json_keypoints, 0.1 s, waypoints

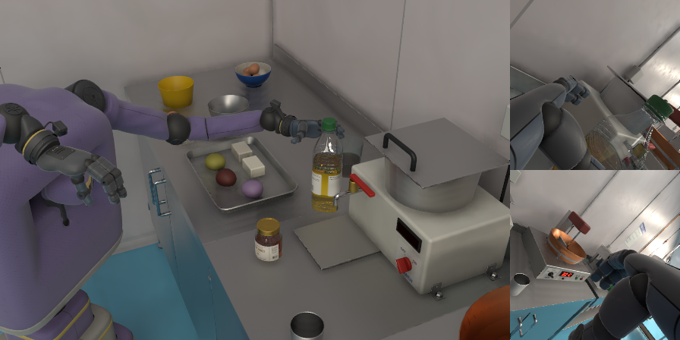R 436 -147 408, 43 -3 -90, 90 -8 43, 67, tips 17 -1 106, 26 81 107, 7 81 107. L 620 544 185, 57 -82 -3, -82 -57 -4, 83, tips 17 27 94, 26 -109 96, 7 -109 96. Camera 1016 -771 978, -35 76 -55, 92 39 -4
{"right": {"points": [384.8, -143.2, 516.8, 396.9, -143.6, 389.8, 474.9, -150.4, 426.8], "thumb": [16.6, -0.9, 105.5], "index": [26.3, 81.3, 106.8], "middle": [7.2, 81.3, 106.8]}, "left": {"points": [551.4, 642.7, 187.8, 577.8, 515.1, 182.3, 662.0, 573.5, 186.8], "thumb": [17.0, 27.5, 93.6], "index": [26.3, -108.8, 95.7], "middle": [7.2, -108.8, 95.7]}}

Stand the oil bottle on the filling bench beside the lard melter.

{"right": {"points": [385.3, -142.8, 517.1, 396.5, -143.1, 389.9, 475.3, -151.0, 426.8], "thumb": [16.3, -1.2, 105.7], "index": [26.3, 81.6, 106.5], "middle": [7.2, 82.4, 106.0]}, "left": {"points": [530.5, 666.5, 207.6, 556.8, 538.8, 202.8, 641.1, 597.2, 206.4], "thumb": [16.4, 27.9, 93.6], "index": [26.3, -108.9, 95.3], "middle": [7.2, -108.7, 96.0]}}
